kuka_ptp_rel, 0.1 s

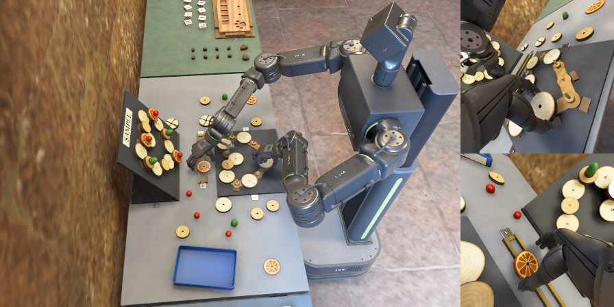R joints 73 17 -89 72 50 -52 47, 633 -7 35, 0 1 -100, 94 34 0, 74, tips 13 -4 105, 20 82 105, 5 82 105, -8 34 55, -18 33 50. L joints 81 32 -109 130 31 -69 83, 392 12 52, 0 1 -100, -87 49 0, 55, tips 13 -6 105, 20 -73 105, 6 -74 105, -8 -34 48, -18 -34 43. Torso joints 696. Base. Camera 598 868 1259, -5 -60 -80, -100 8 1

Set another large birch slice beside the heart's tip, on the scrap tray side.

R: GRIP(74.2)
L: PTP_REL {A1 0.06, A2 -0.07, A3 0.11, A4 -0.10, A5 0.18, A6 0.00, A7 -0.09}
L: GRIP(40.4)
